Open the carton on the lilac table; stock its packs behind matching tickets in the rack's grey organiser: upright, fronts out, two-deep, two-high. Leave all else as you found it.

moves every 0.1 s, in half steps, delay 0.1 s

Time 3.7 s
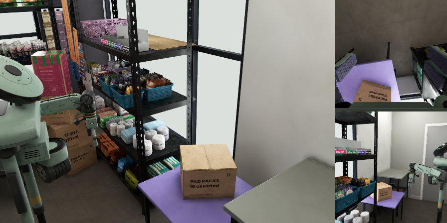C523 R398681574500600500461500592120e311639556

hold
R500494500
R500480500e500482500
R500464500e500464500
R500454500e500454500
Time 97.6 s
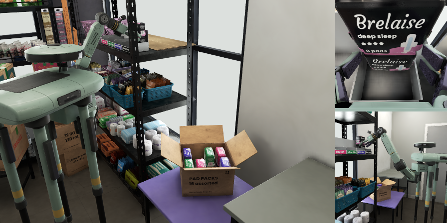C523 R444566711570553547556500417106e363610654

R437488459
R426488451e455508484
R421486446e454508482
R419484445e454504478
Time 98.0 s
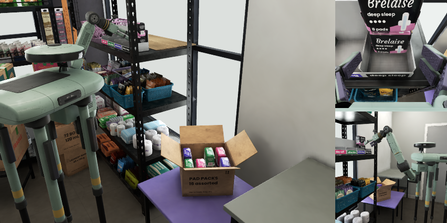C523 R429563700571553548556500417106e351613650

R419484445
R417486446
R421486446
R425486449
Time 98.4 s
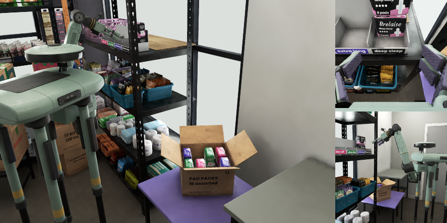C523 R413560690571552548556500417106e343613646

R439488458e465494467
R458492472e468490465
R479496487e480492478
hold
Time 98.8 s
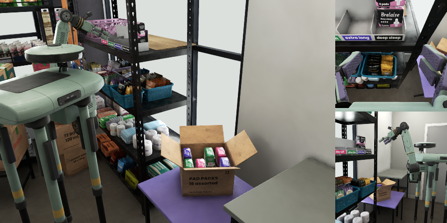C523 R400558681570553548556500417106e335612639

hold
R500502500
E498502
E482518
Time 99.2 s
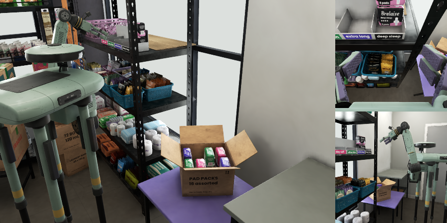C523 R400558680570553547556500417106e334612638

E454547
E420581
E394608
E383619
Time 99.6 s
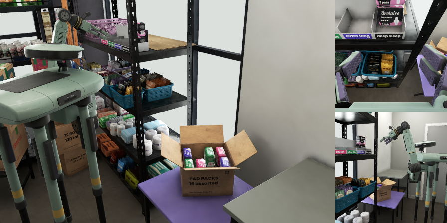C523 R399558680570553547556500417106e334612638

E391612
E416587
E449552
hold
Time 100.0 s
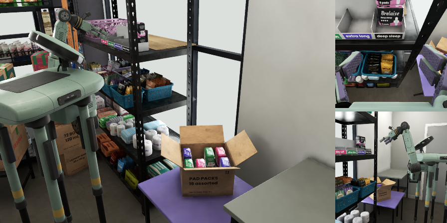C523 R399558680570553547556500417106e334612638

hold
hold
hold
hold
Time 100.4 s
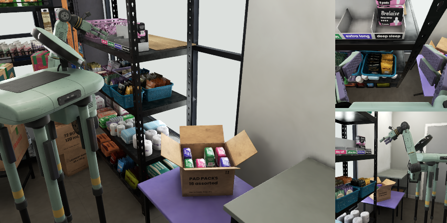C523 R399558680570553547556500417106e334612638

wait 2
B499498500
B498493500
B496488500
B495484500
B494480500
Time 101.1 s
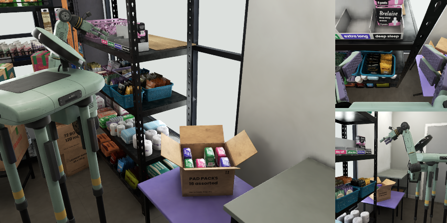C523 R401558679571553547556500417106e336612636

B493476500
B491472500
B490469500
B489466500
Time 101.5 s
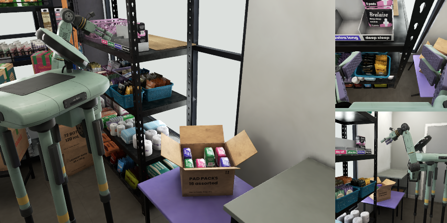C523 R409558671570553547556500417106e343612629

B488464499
B488462499
B487459500
B486457500
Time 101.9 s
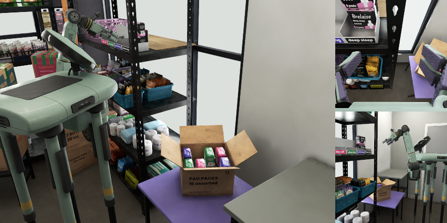C523 R420558660571553547556500417106e355612617

B486456500
B486455500
B486456500
R499500502 B486456499
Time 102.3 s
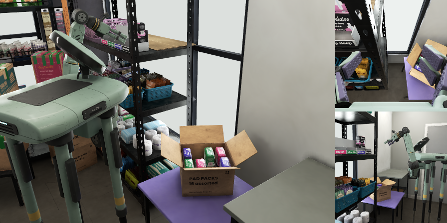C523 R434558646571553547556500417106e369612603

B486457499
B486458500
B487458500
B488461500
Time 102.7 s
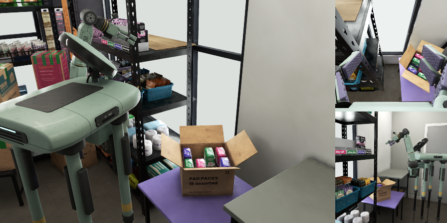C523 R448558632571553547555500417106e383612589

B488463500
B489466500
B490469500
B491472500
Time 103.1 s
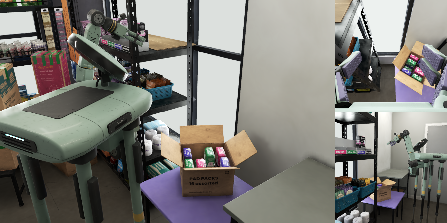C523 R461557619571553547555500417106e397612575

B493476500
B494481500
B495484499
B496488499
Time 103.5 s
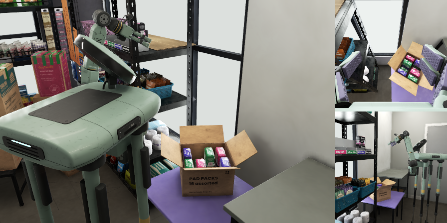C523 R468558612571553547555500417106e403612570

B498493500
hold
hold
hold
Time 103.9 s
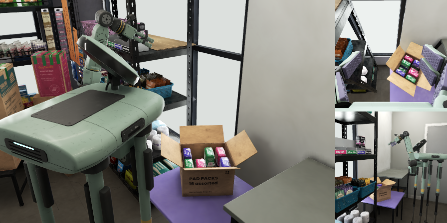C523 R471558610571553547555500417106e405612567

hold
R509518500502508505460
R517540502503518511460
R525556504504526513460e495530515
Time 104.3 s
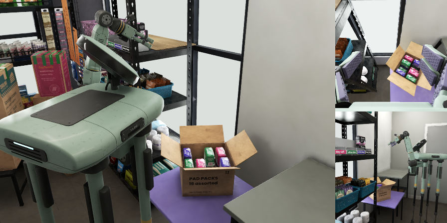C523 R471559610571554546554501416105e405612568

R529566504505532516460e493530514
R528568503506532519464e498532517
R529568504506534519500e496526512
R531570505506534519500e502526514
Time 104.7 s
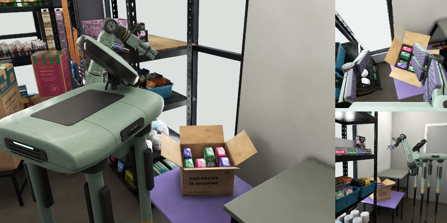C523 R477572610572561533534510406074e405619572

R529570504506534519500e501522512
R530570502507532517500e500516509
R528568503507532517500e498510504
R528568503506532519500e502508505
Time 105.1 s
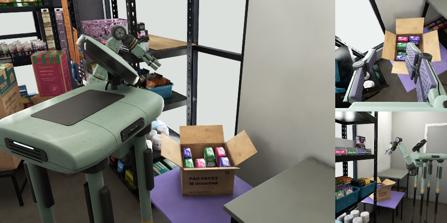C523 R484587611570569518508518402056e404624574

R528568503506532519500e511510514
R529570504506534519500e512506513
R529570506506534519500e512504511
R529568504506532519500e514504512
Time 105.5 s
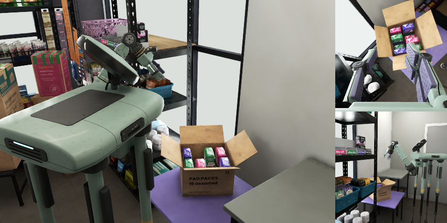C523 R490602612563578506481522404056e406626576

R530568502507532517500e513498509
R529570504507532517500e518500514
R527566505506532519500e526506520
R529570506506534519500e526496515
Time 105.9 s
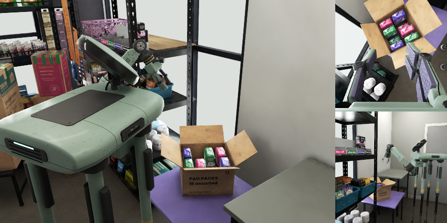C523 R496617613552585496456522413056e409626579

R529568506506532519500e523494512
R528568503507532517500e528502519
R528568503507532517500e533510524
R529568506506532519500e532496516
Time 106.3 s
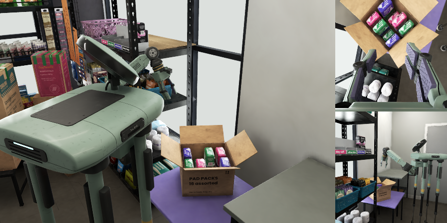C523 R503634614536592488431518430056e416627584

R529570506506534519500e532488512
R527566505507532517500
R527568505507532517500
R529570506509532518500
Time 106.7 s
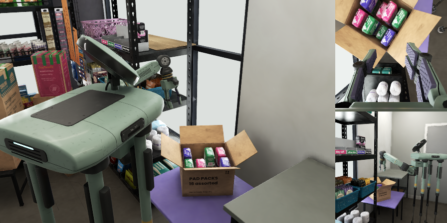C523 R508647615522596485416511447056e422626586

R530570506509532518500
R529568504507532517500e543490513
R529568506506534519500e545484509
R529570506506534519500e547498513
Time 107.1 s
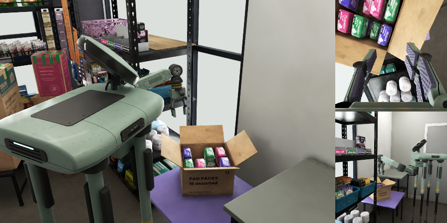C523 R515662616506599487405501470056e431628591

R529574504507530517500
R530588502506528514500
R532600498505522512500
R530606493504512506500
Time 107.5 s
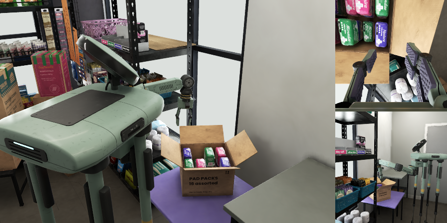C523 R521678617490599492401489492056e442630594

R528606489504506502500
R522604491
R518604491
R509582496
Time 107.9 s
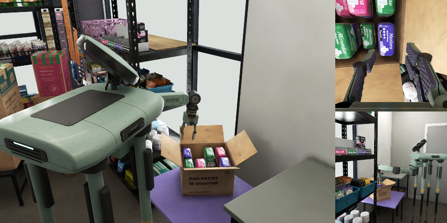C523 R527704615486599494401486498056e448643598

R501558498
R498530499
R498512499
R500500500500500500500
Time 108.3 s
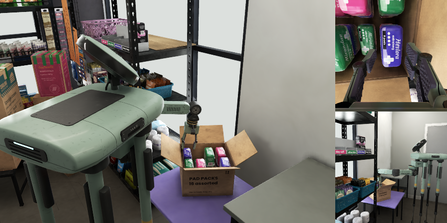C523 R528715614486599494401486498056e448647598

hold
R500502500
R496518498500498500500
R494534499
R496540500500498500500
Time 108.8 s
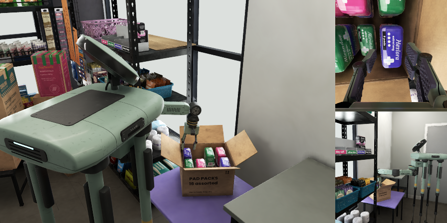C523 R527717614486599494401486498056e448648599

R500536500
R501532498
R500532500
R500534500
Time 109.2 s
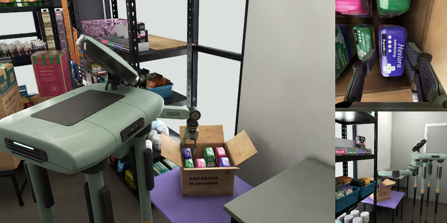C523 R527725614486599494401486497056e448652599

R502530501
R502518501
R500506500
hold
